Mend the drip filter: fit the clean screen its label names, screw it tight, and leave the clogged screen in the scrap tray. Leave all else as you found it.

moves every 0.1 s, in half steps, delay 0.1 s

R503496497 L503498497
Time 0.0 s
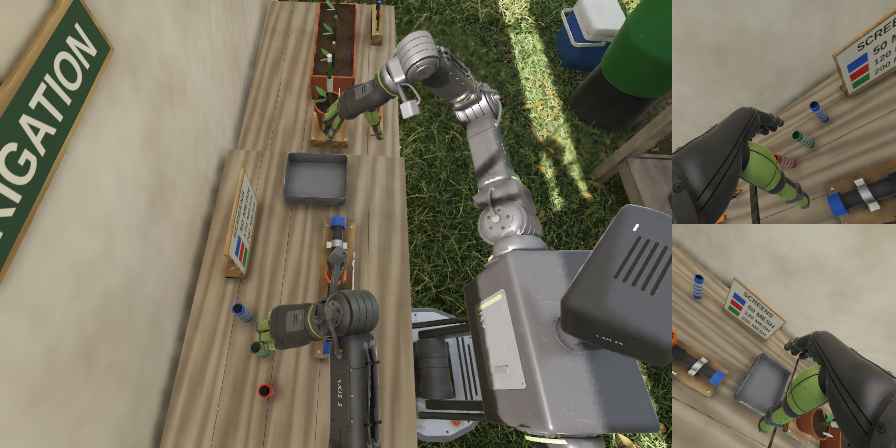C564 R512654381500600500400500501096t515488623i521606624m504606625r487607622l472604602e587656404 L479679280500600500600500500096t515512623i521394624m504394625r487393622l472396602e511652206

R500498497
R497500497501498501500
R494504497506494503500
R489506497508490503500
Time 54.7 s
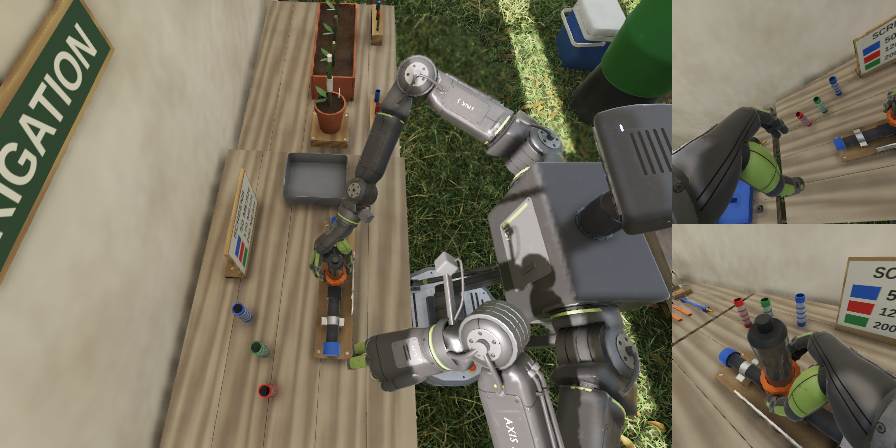C564 R500716320526571434407500463052t515514624i524580625m507581625r490543556l478542551e547642411 L520654263500600500599500517068t515494625i524412626m507412625r490460566l478461559e569636202

R492494499500436500500
R494492499502442500500
R496494500500456500500
R500496502500478500500
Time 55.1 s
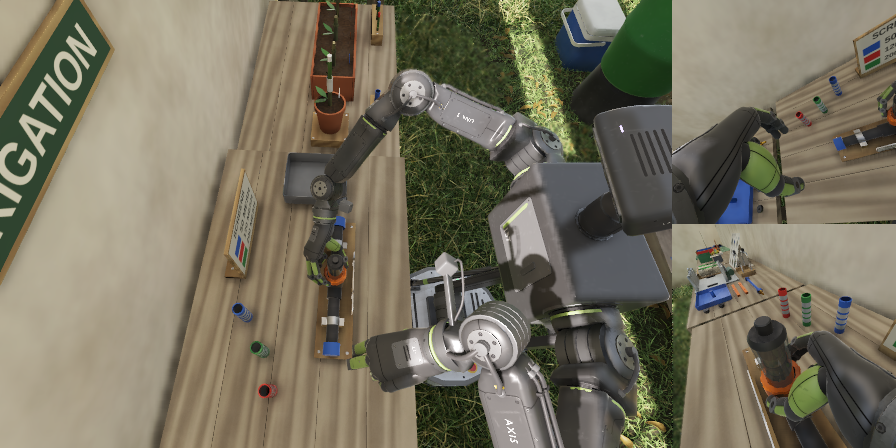C564 R500716320551571451430500428052t515513624i524579625m506581625r490543556l478542551e541639395 L520654263500600500599500517068t515494625i524412626m507412625r490460566l478461559e569636202

R500496502500494500500
hold
hold
R502498502
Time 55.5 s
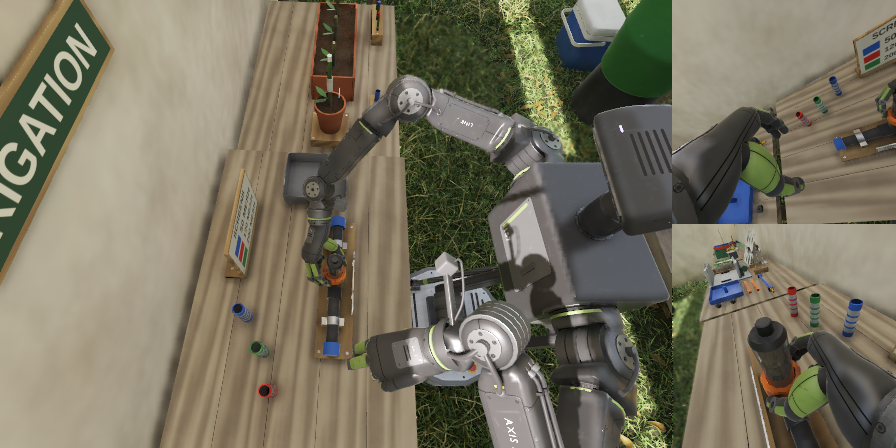C564 R500716320552571452432500426052t515514624i524579625m506581625r490543556l478542551e541639394 L520654263500600500599500517068t515494625i524412626m507412625r490460566l478461559e569636202

R502500502t500514499i499492500m500492499
R502502502t500501500i500499500m500499500
R502504502t500498500i500502500m500502500
Rt500497500i500504500m500504500
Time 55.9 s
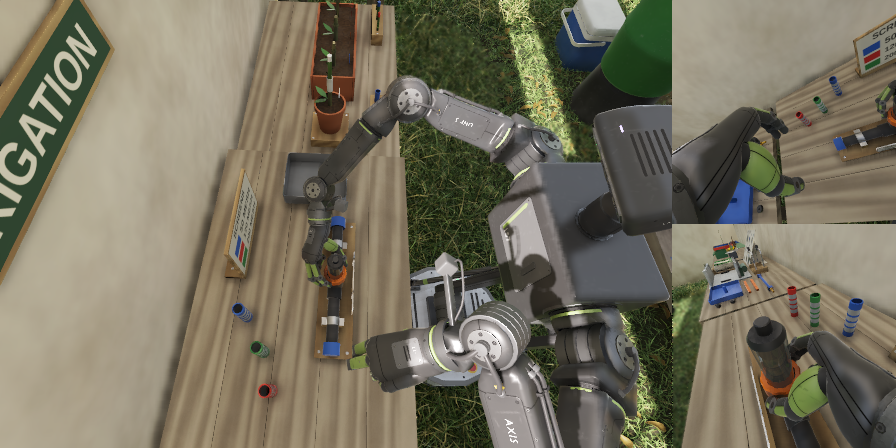C564 R500716320552571452432500427055t515511624i524581625m506582625r490543556l478542551e541640394 L520654263500600500599500517068t515494625i524412626m507412625r490460566l478461559e569636202

R502498504500506500500t500491500i500509500m500509500r500499502l500499501
R502496504500520500500i500508500m500508500r500499504l500498504
R504494504500538500500t500495500i500505500m500504500l500499503
R509492505500556502500t500499500i500501500r500499506l501499505
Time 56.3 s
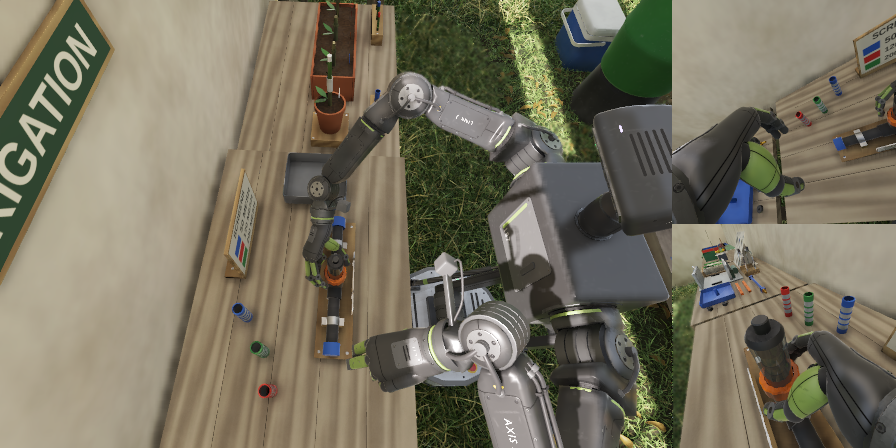C564 R499716320544571445422501438072t515503624i524589625m506590626r490541559l478540554e543638399 L520654263500600500599500517068t515494625i524412626m507412625r490460566l478461559e569636202

R511492505498566502500t500501500m500499500
R512494503500566500500r500499505l500500503
R510496503502564498500r500500502l500500502
R507490505502562500500r500500502l500500502
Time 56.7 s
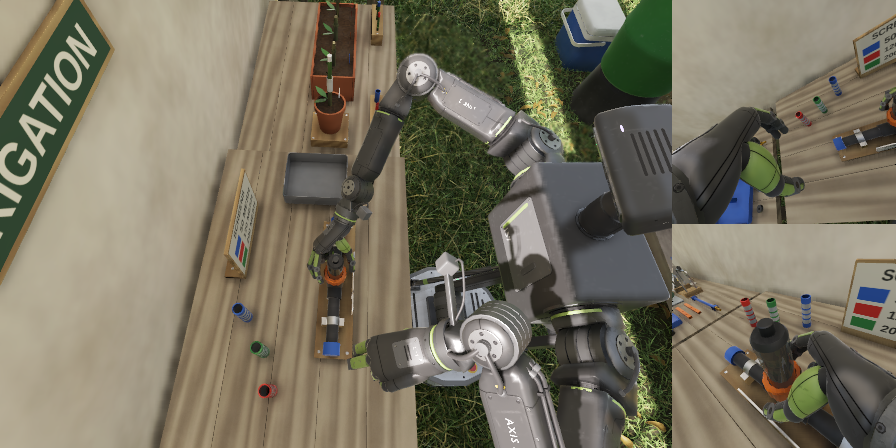C564 R501715320514571431402501481071t515504624i524590625m506590626r490540565l478540558e550649418 L520654264500600500599500517068t515494625i524412626m507412625r490460566l478461559e569636202

R505480506504558502500
R502450502508538503500
R500426498514514501500
R500430496526506498500
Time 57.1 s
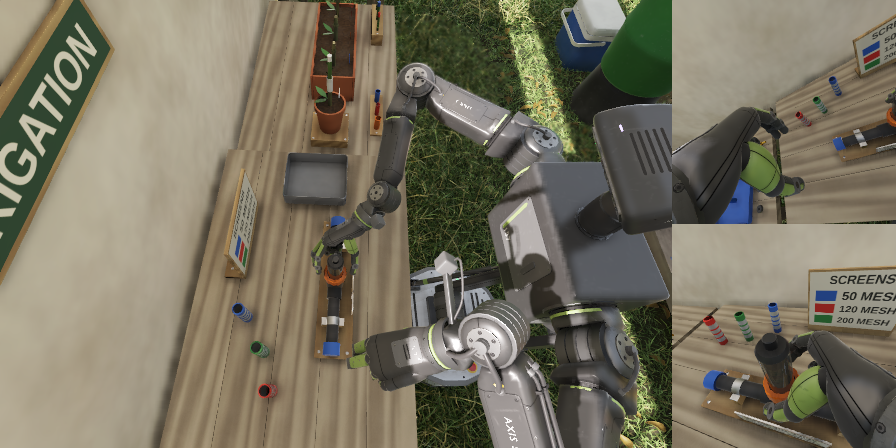C564 R500706321493575434400500510071t515504624i524590625m506590626r490540566l478540559e551652420 L520654264500600500599500517068t515494625i524412626m507412625r490460566l478461559e569636202

R501452494540506494500
R499470494551510491500
R499480492557512491500
R501484492559514491500
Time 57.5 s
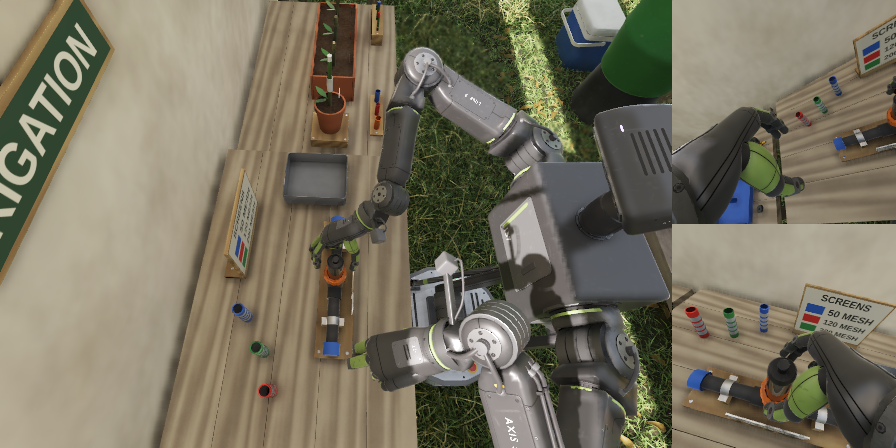C564 R500699320495593464401501517071t515504624i524590625m506590626r490540566l478540559e546633404 L520654264500600500599500517068t515494625i524412626m507412625r490460566l478461559e569636202

R501486492557514491500e488440387
R501490494545510492500e493460404
R502492496532506493500
R502494500518504496500
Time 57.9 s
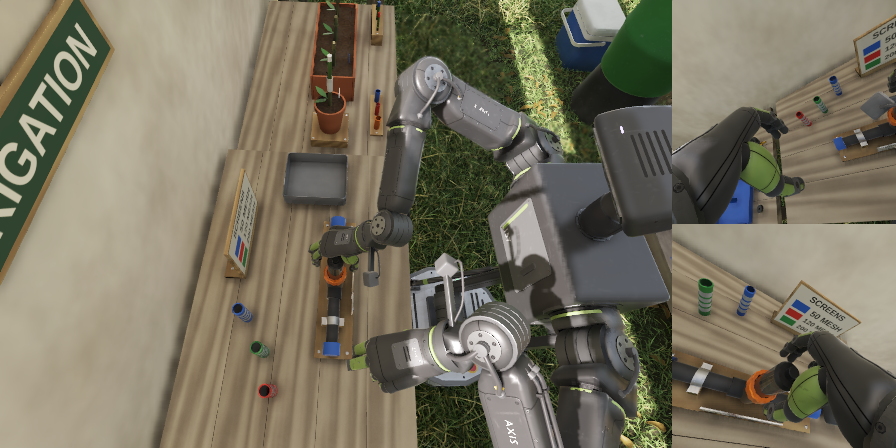C564 R500698320500600498403501525071t515504624i524590625m506590626r490540566l478540559e544624385 L520654263500600500599500517068t515494625i524412626m507412625r490460566l478461559e569636202

hold
hold
hold
Rt500506500i500496500m500495500 Lt500497500i500503500m500505500
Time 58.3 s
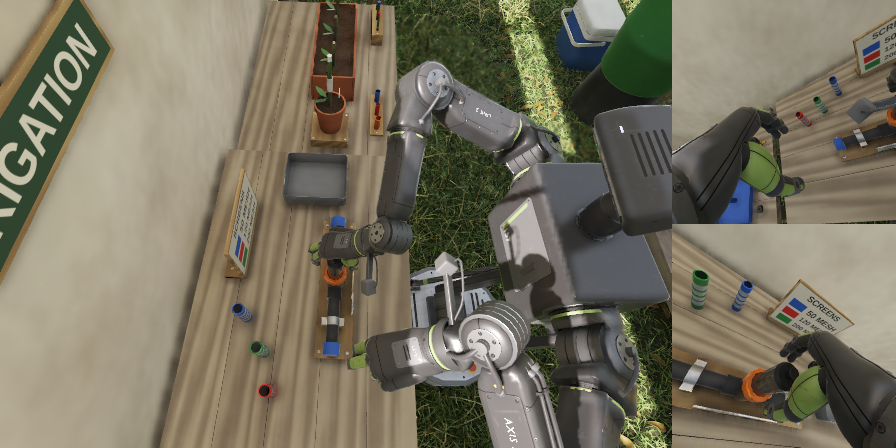C564 R500697320500600501403500526071t515504624i524590625m506590626r490540566l478540559e544623383 L520654263500600500599500517068t515494625i524412626m507412625r490460566l478461559e569636203

Ri500495500 Lt500496500i500504500
Rt500505500i500495500m500495500 Lm500505500
Rt500505500i500495500m500495500 Lt500497500i500504500m500504500
Rt500505500i500495500m500495500 Lt500497500i500504500
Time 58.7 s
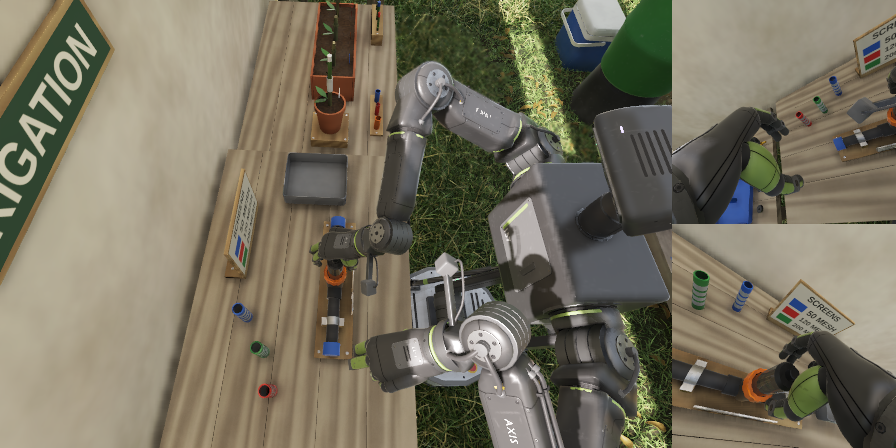C564 R500698320500600501403500526058t515511624i524583625m506583626r490540566l478540559e544624383 L520654263500600500599500517059t515491625i524416626m507418625r490460566l478461559e569636202

Ri500495500m500495500 Lt500497500i500504500
Rt500504500i500495500m500495500 Lt500499500i500501500m500501500
Rt500504500i500495500m500494500 Lt500491499i500504499m500505499r500500498l501500499
Rt500504500i500495500m500494500 Lt500498500i500501500m500501500r500500499l501500500
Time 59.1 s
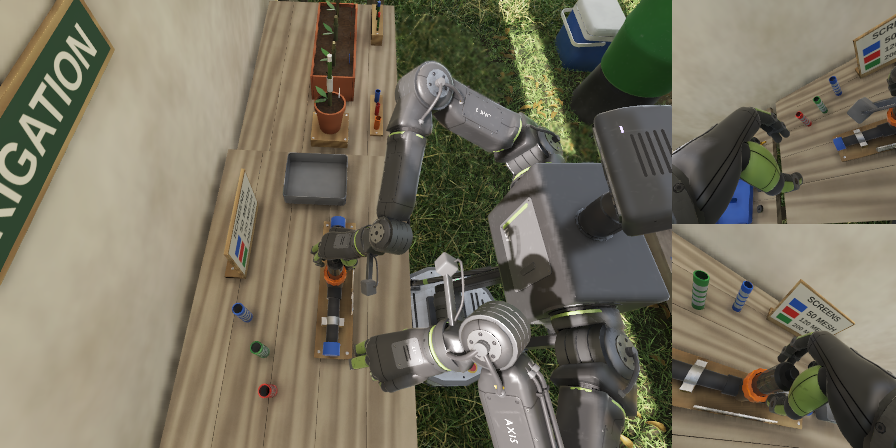C564 R500698320500600500403500526046t515516624i524577625m506576626r490540566l478540559e544624383 L520654263500600500599500517051t515487625i524420625m506421625r490460566l479461559e569636202

Rt500504500i500495500m500494500 Lm500499500r500500501
Rt500504500i500495500m500494500 Lr500500501
Rt500504500i500495500m500494500
Rt500504500i500495500m500499500
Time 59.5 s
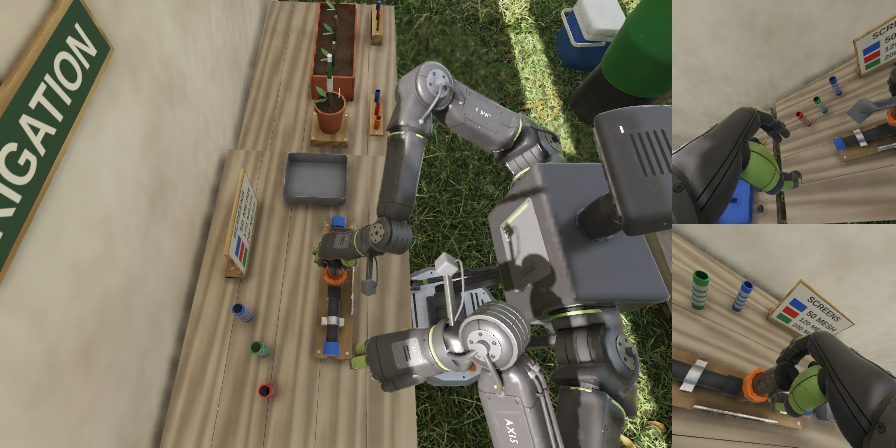C564 R500698320500600500403500526036t515519624i524570626m506570626r490540566l478540559e544624383 L520654263500600500599500517051t515486625i524420626m507420625r490460566l479461559e569636202

Rt500499500i500494500
Rt500508499i499496499m500495498r500500499
Rt501518497i499493498m500490497r500500497l501500498
Rt501519496
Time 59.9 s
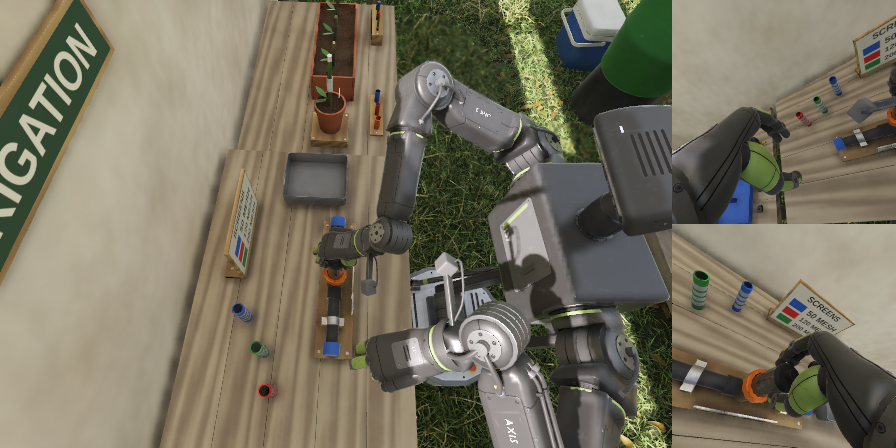C564 R500697320500600500403500526034t515520625i524569626m506568625r490540565l478540559e544624383 L520654263500600500599500517051t515486625i524420626m507420625r490460566l479461559e569636202

R502490502t501519496i499491498m499490497r500500497l501500497
R502480502r500500497
R502478504r500500497l500500498
R502484504m500490497r500500497l500500498
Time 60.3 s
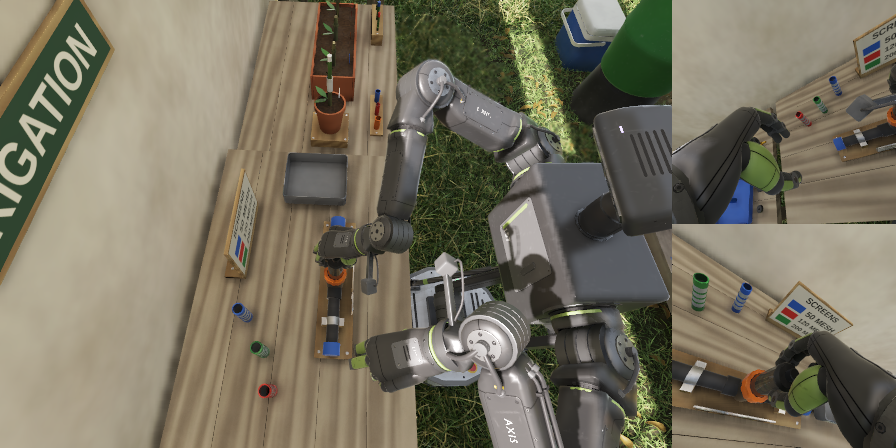C564 R500695320500600500403500526033t515521625i524568626m506568626r490540561l479540556e545622383 L520654263500600500599500517051t515486625i524420626m507420625r490460566l479461559e569636202

R502488502t501520495r500500497l500501498
R502486502t502522494i498489497m500489496l500501498
R502474502t502525493m500487495r500501498l500501498
R502458502t502525493i498487496r500501498l500501498
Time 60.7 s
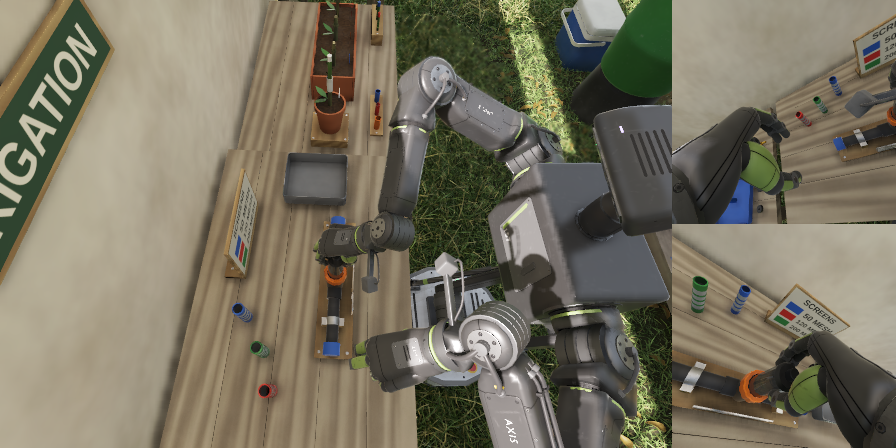C564 R500692320500600501403500526032t516521624i524569626m506568626r490540558l479541553e546621384 L520654263500600500599500517051t515486625i524420626m507420625r490460566l479461559e569636202

R502438502
R502422502r499501499l500501499
R502414504
R503412506
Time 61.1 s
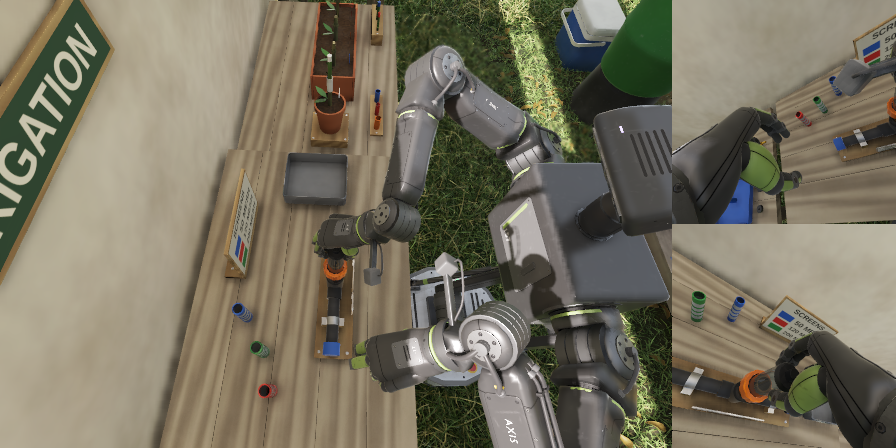C564 R500676320500600500403500526032t516521624i524568625m506568626r490542557l478542551e550615385 L520654263500600500599500517051t515486625i524420626m507420625r490460566l479461559e569636202

R507416515i498488497r500502499
R515426533 L502500504
R528444562500498500500e533476557 L499512516508496503500
R538462587e542484585 L495528533517492507500
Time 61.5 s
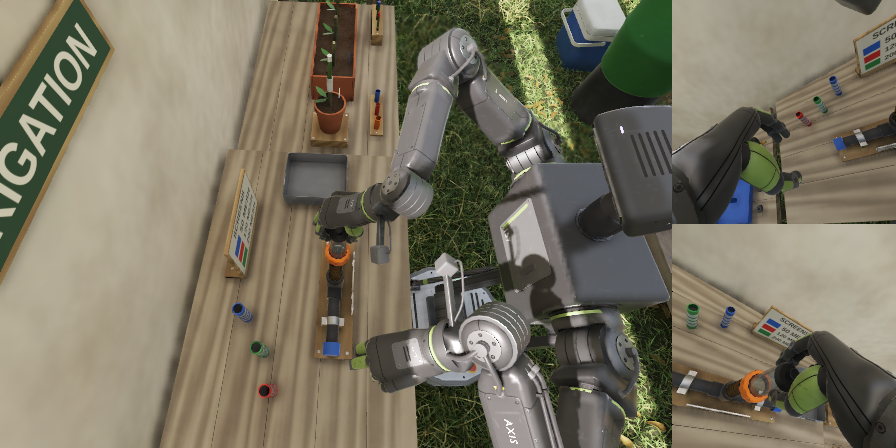C564 R504660329500600500403500525032t516521624i524569625m506568626r490543556l478542551e556610392 L519656265498600504598501519051t515486625i524420626m507420625r490460566l479461559e569637202

R543472598500496500500e545496594 L493546551525486510500
R543474600e549506596 L488562563533480513500
R541474597500498500500e553512592 L486568568538478517500
R541476597500498500500e556518587 L486572570538480517500
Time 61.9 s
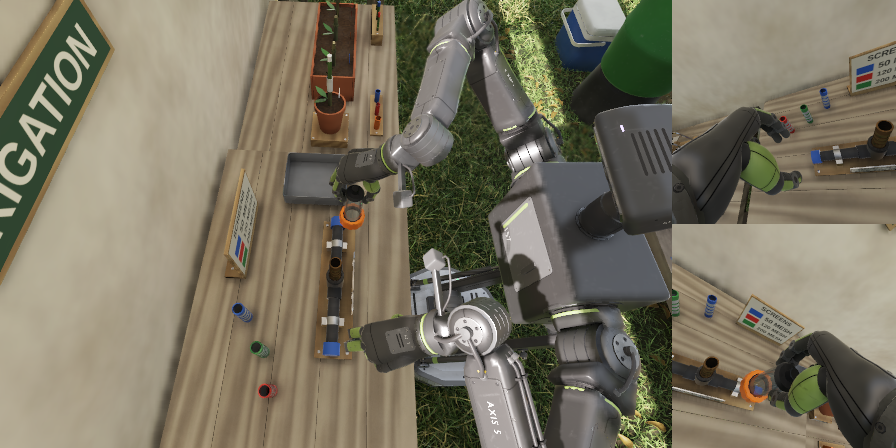C564 R512656348499600500403499523032t516521624i524569625m506568626r490543556l478542551e567610413 L516668278488596524595504531051t515486625i524420626m507420625r490460566l479461559e565643203

R543474596500496498500e560524585 L488570569537480515500
R543472598 L486572570538478517500
R543474596500498500500 L486572570538478517500
R543474596500498500500 L486572572539478514500
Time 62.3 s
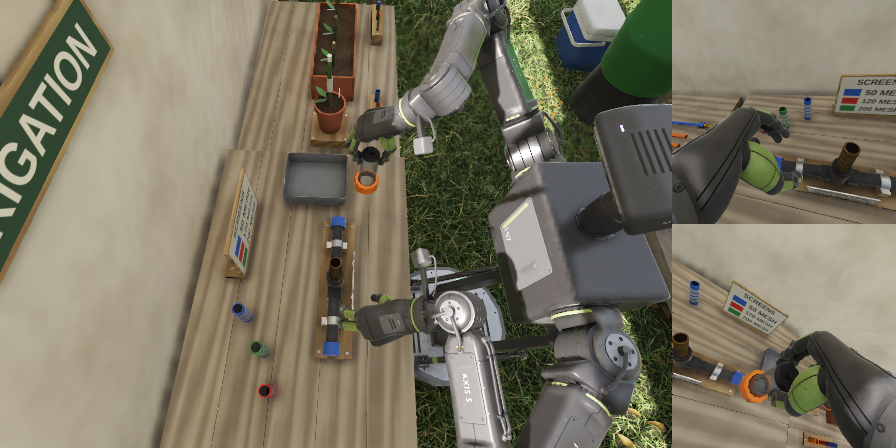C564 R521651369499600499402500521032t516521624i524569625m506568626r490543556l478542551e581617431 L512683293472584546588504547051t515486625i524420626m507420625r490460566l479461559e557654208

R543474596 L486562566535482513500
R543472594502496500500 L483548556527486512500
R543474592e561550547 L480536548515490509500
R542474589500498498500e556546537 L478528542
